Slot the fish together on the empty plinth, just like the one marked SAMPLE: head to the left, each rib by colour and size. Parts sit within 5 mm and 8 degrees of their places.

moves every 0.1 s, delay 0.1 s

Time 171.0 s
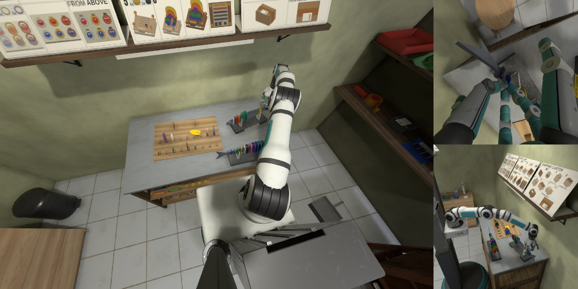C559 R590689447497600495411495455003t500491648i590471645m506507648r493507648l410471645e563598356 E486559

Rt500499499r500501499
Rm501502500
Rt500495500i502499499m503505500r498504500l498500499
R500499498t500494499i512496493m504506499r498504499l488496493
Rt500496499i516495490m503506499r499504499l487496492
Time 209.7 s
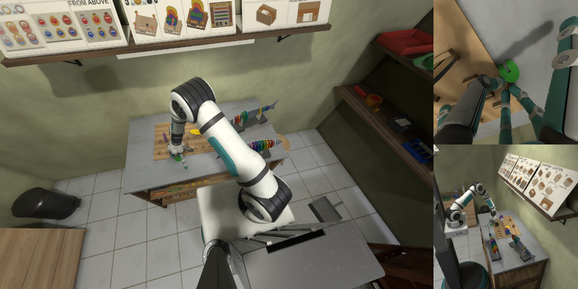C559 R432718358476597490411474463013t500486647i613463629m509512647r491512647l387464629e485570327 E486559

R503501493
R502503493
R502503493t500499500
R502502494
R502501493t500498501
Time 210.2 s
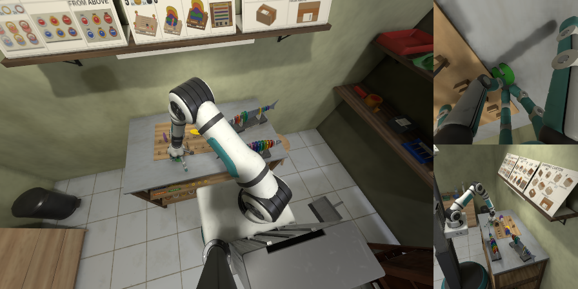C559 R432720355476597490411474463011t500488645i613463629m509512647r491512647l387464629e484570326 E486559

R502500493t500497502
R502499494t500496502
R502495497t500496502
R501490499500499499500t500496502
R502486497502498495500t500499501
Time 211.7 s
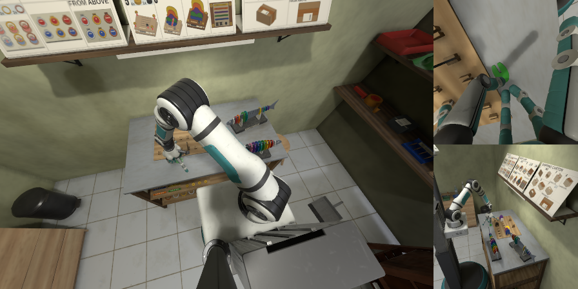C559 R435712350500600500409500458013t500485646i613463629m509512647r491512647l387464629e481565317 E486559

R507515505500510500500
R505513503500508500500
R503510501501505501500
R502506500502501501500
R502504499
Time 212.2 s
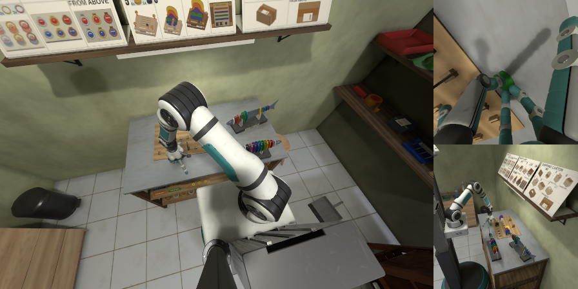C559 R437720352499600501404500472013t500485646i613463629m509512647r491512647l387464629e479569320 E486559

R501503499
R501502498
R502502496500499500500m500501500
R503502493500493500500
R503502491500487500500
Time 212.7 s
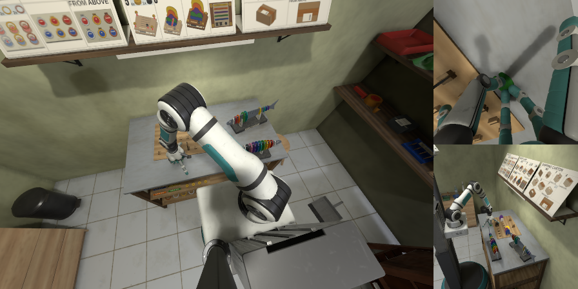C559 R437720351499600502405500470011t500486646i613463629m508511646r491511646l387464629e479569319 E486559

R503502489500484500500t500499501m501502501
R503502489500483500500
R503502489500483500500r501502500
R503502489500483500500r501502501
R503502489500483500500m501502502
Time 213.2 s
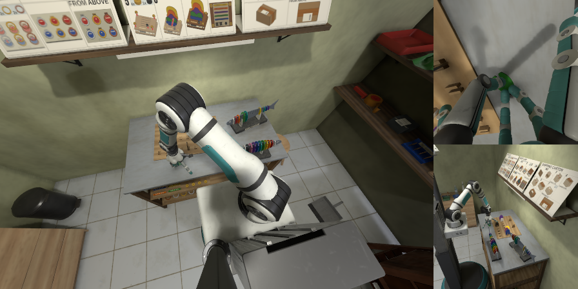C559 R437720347498600502418500443011t500487646i613463629m508511646r491511646l387464629e478568317 E486559

R503502490499483499500t500498502r502502501
R503502490499483499500
R503502490500483500500t500498502m502503502r502503501
R504502489500483500500
R504503489500483500500t500497501
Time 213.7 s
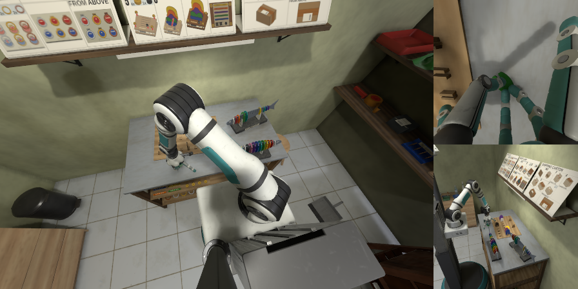C559 R438720342498600501440500420011t500487647i613463629m508511647r492512647l387464629e478566315 E486559

R503503490499483500500
R503503490499483500500t500497501
R503503490500483500500t500497501m501501500
R503503490500483500500m500499499
R503502491499483499500r499501500
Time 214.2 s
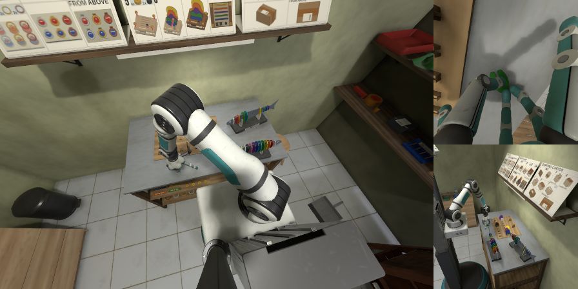C559 R439720338498600501469501405013t500485647i613463629m509513648r493512647l387464629e477566313 E486559

R503502491499483499500m499499499
R503502491499484500500
R503502492499484500500
R503502492499483499500r499499500
R502502492500483499500
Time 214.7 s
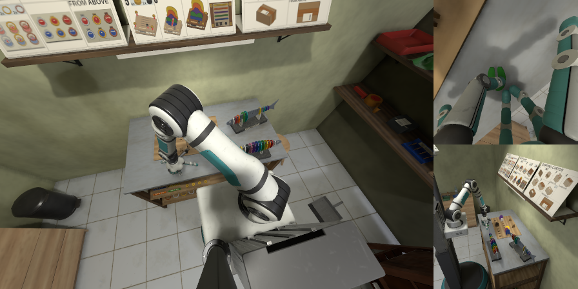C559 R439720334499600500499500400014t500485647i613463629m508512646r492513647l387464629e477565312 E486559

R502502493500483500500t500499501
R502502494499484500500
R502502496499490499500
hold
hold
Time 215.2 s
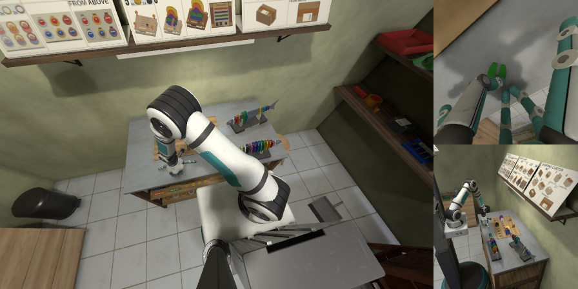C559 R440720332500600500524500403013t500486646i613463629m508512646r491512647l387464629e476565310 E486559

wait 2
R502500498t500493501m502503500r498503500
R502498498t500488501m504505500r496506500
R501495499t500484500m506508500r494508500
R501492500500501500500t500485499m507509500r493509500
R501490502500508500500t500492499m507509500r494509500
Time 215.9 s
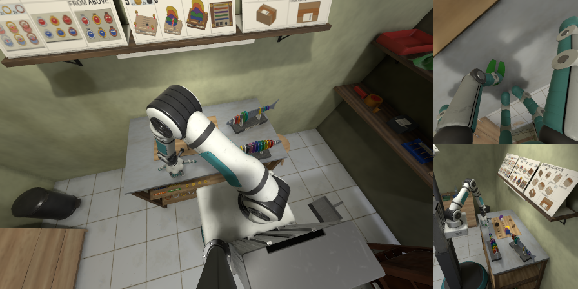C559 R440719331500600500523500403034t500471647i613463629m513519646r486519646l387464629e477563310 E486559

R500490505500515500500t500498500
R499492506500518501500
R499496506500519501500
R500498505500519500500
R500499505500519500500
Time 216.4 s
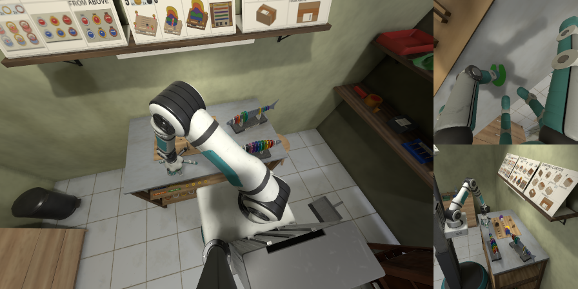C559 R439716335500600500490500400046t500469647i613463629m518525646r482525646l387464629e479562311 E486559

R499500506500519500500
R499500506500519500500
R500500505500518500500
R500501505500518500500
R500502503500519500500
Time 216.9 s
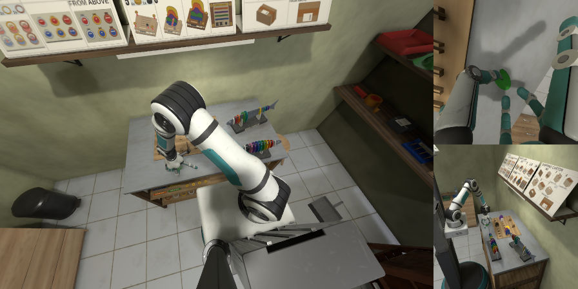C559 R439716338500600500455500411046t500469647i613463629m518525646r482525646l387464629e479563313 E486559

R500502501500517500500
R501504499500510500500
R502505499
R501505499
R501504500
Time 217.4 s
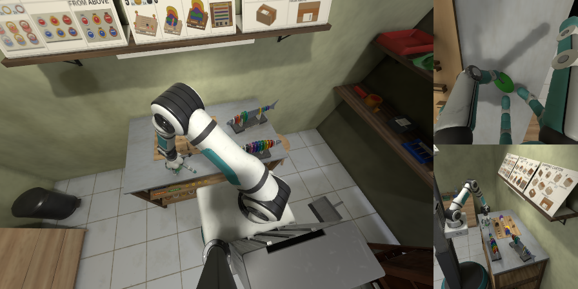C559 R438719338500600499441500419046t500469647i613463629m518525646r482525646l387464629e478565313 E486559

R501503499
R501502499
hold
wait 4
R500499500t500498500m501502500r498502500
R498499501500501500500
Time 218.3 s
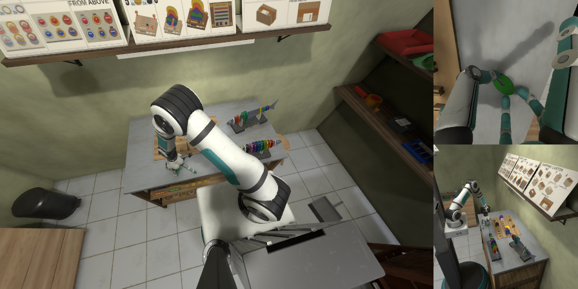C559 R438720338500600499441500419046t500469647i613463629m518525646r482525646l387464629e477566314 E486559

hold
hold
R501500499
R501501499
R501501499
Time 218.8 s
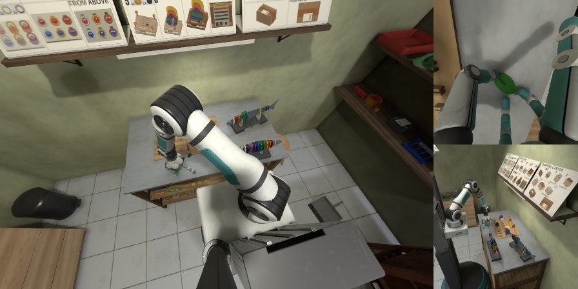C559 R438721339500600499441500420050t500467647i613463629m519527646r480527646l387464629e477567314 E486559

hold
R501500500
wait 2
Rt500501500m500499500r501499500
Rt500504500m498496500r502496500
hold
Rt500504500m498497500r502496500
Rt500503499i499500501m498498499r502498499l501500502
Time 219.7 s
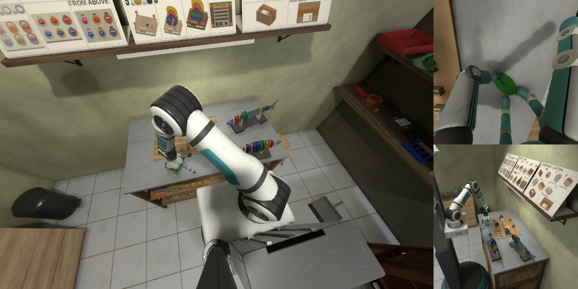C559 R437721339500600500441500420044t500470646i613463629m518524646r482524646l387464629e477567314 E486559

Rt500504499i495502505m498497499r502497499l504501503
Rt500504499i494502505r502498499l506501505
Ri494502505l506502505
Ri495502504m498499500l505502504
Ri494502505m498499500r501498500l505502504
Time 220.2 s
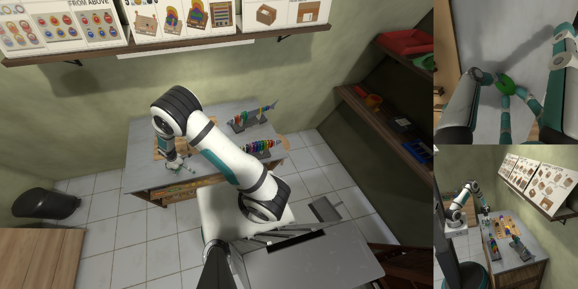C559 R438721339500600499441500420037t500474645i607466635m516521646r484522645l393465634e477567314 E486559

Ri494502505l505502504
Ri496501503m499499500r501499500l504501503
Ri501499499r501500500
Rt500499500i504499497m500501500l499500500
Rr500501500l497499498
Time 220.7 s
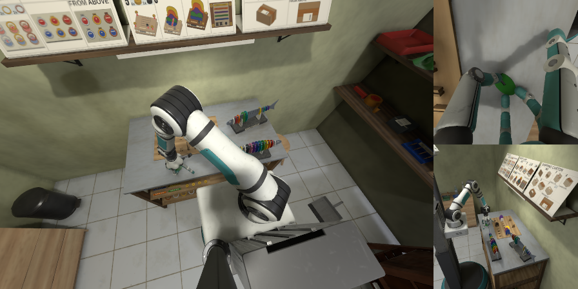C559 R438721339500600499440500420035t500475645i603467638m515521646r484521646l398467638e477567314 E486559

Rt500498501i503499497l496499497
Ri503499497l496498497
Rl496499497
Ri503499498
Rl498499498
Ri501499499m501501501r500501501
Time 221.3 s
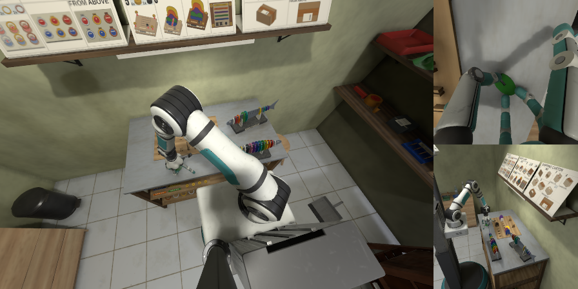C559 R438721339500600499441500420036t500474646i608465633m515521646r484521646l392465634e477567314 E486559

Ri501499499
Ri502499498
Rl499500499
hold
R501500499l499500499
R501501498501499500500
R502501496501493500500l499500499
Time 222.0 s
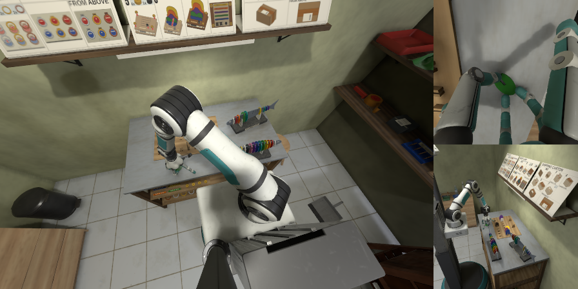C559 R437721339500600500441500419037t500473646i610464631m516521646r484521646l390464632e476567314 E486559

R503501494500487500500
R503501492500484500500
R504501490500483500500
R504501488500483500500
R505501487500483500500
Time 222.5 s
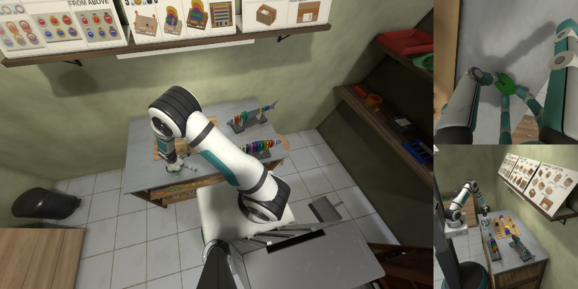C559 R438721334500600500466500406037t500473646i610464631m516521646r484521646l389464631e476566312 E486559

R505501486500483500500
R505501485500483500500
R504501485500484500500
R505501486499484500500
R505501486499483500500
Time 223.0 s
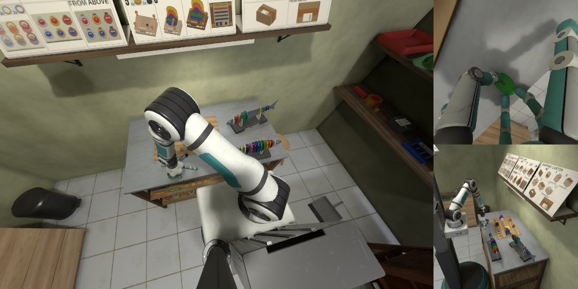C559 R440721327500600500497500400037t500473646i610464631m516521646r484521646l389464631e476564309 E486559

R504501487500483500500
R504501488500483500500
R504501489500485500500
R504501490500491500500
R503501492
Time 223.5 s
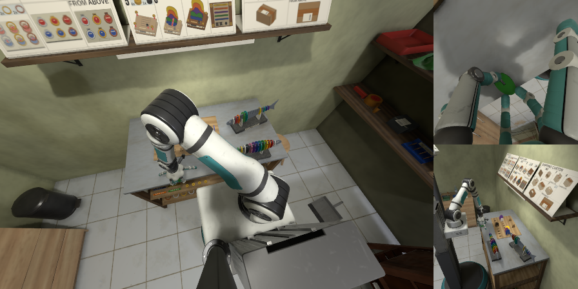C559 R442721322500600500524500403037t500473646i610464631m516521646r484521646l389464631e475563305 E486559

R502501495
Ri501500499
hold
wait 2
R502500498
R502500497
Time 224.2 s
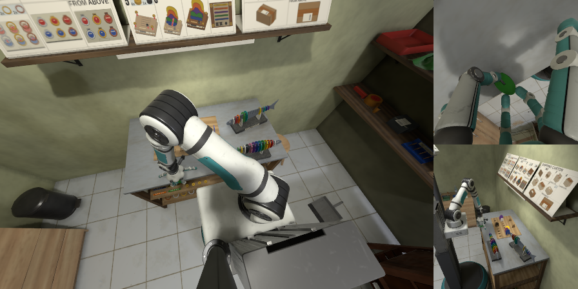C559 R442721321500600500524500403038t500473646i611464630m516522646r484522646l389464631e475563305 E486559

R501500497
R501500497
R501499498
R501497499
R501495500
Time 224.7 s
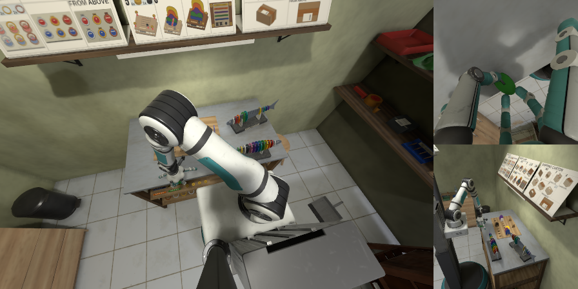C559 R442721320500600500524500403038t500473646i611464630m516522646r484522646l389464631e475562304 E486559

R501493500t500499500i502500499m500501500l498499498
R502490499
R502489498i501500499
R501492498
hold
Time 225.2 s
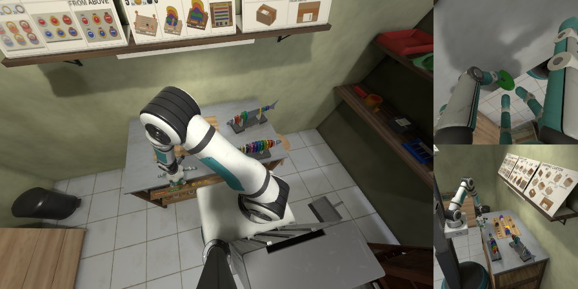C559 R442717319500600500524500403039t500472646i612464631m516523647r484522646l388464629e477559303 E486559

Ri503499497
hold
Rt500501500i502499497m499499500r501499500
R502498498504500500500t500504500m497496500r503496500
R503497495507500501500
R503496492508500502500t500504500m497496500r503496500
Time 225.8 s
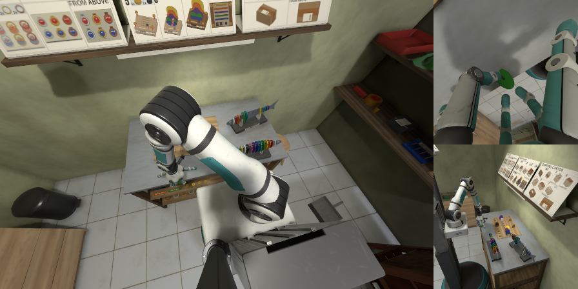C559 R443716319500600504524504403035t500474646i609465632m515521647r485520647l388463629e477558301 E486559

R503497492508500503500t500504500m497496500r503496500
R503498492508500502500t500504500m497496500
R502497493507500502500t500502500m499499500r500499500
R502497494507500502500t500503499i503499497m498497499r502497499l501500501
R503498494507500502500t500501500i504498496m499499500r501499500l499500500
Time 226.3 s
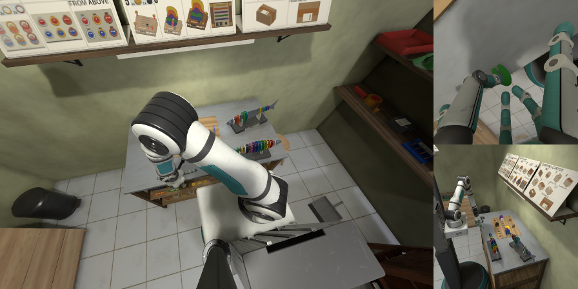C559 R443715316496598518524518405024t500479646i609465633m512516647r488516647l388463629e477556294 E486559

R503498494508500502500m499498499r501498499l500500501
R502498493510500502500t500504498i502499498m497496498r503497498l504501504
R503499491512500503500t500499500i504499497m501500500r500501500l501500500
R503499490514500504500t500500501m501501501
R503499490516500505500l497499497
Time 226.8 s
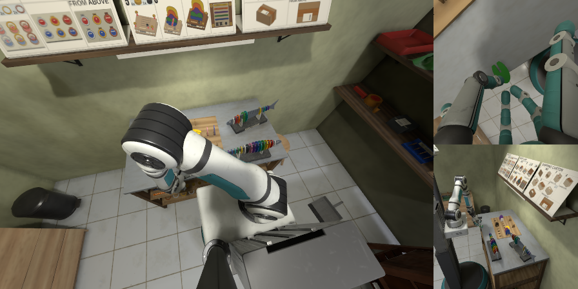C559 R444714312492593536523537410019t500481645i610464632m510513646r490514646l390464632e473557284 E486559

R503501490517500505500r499501501
R503503490517500505500
R503504492517500504500l496499496
R503505493518501504500
R502507494518500505500
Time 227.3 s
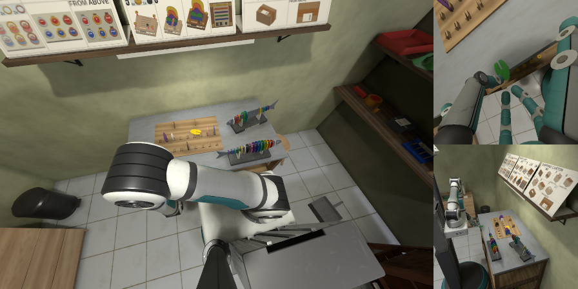C559 R445715308484576563519565427022t500481647i613463629m511515647r489516647l389464631e465568267 E486559

R502508494517500504500
R502509495517500504500
R502510497517500504500
R502511498517500505500
R502512498517500505500
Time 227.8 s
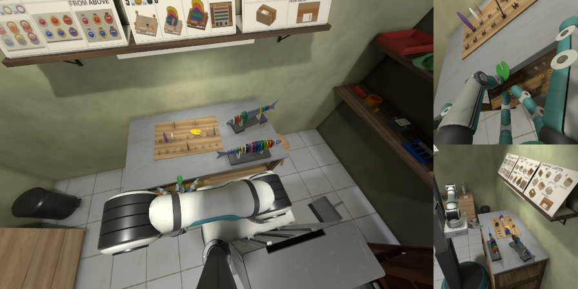C559 R446719306479550584512587452022t500481647i613463629m511515647r489516647l389464631e458589252 E486559

R502510498514500503500
R501504500507500501500
R501500501
hold
hold
